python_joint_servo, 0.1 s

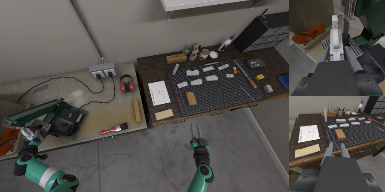R joints 31 -18 104 49 -35 -57, 364 -293 1004, 90 -3 -44, -3 -100 0, 24. L joints 80 11 77 26 -39 -33, 157 688 983, 41 70 -59, 86 -51 0, 52. Torso joints 623. Base. Camera 255 8 1674, 36 5 -93, 15 -99 0
right.servo_j([0.536, -0.318, 1.816, 0.854, -0.614, -0.991])
right.gripper.move(0.024)
left.servo_j([1.391, 0.189, 1.346, 0.458, -0.673, -0.582])
left.gripper.move(0.052)
torso.move(0.623)
base.move(0.000, 0.000, 0.000)

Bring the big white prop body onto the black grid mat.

left.gripper.move(0.012)
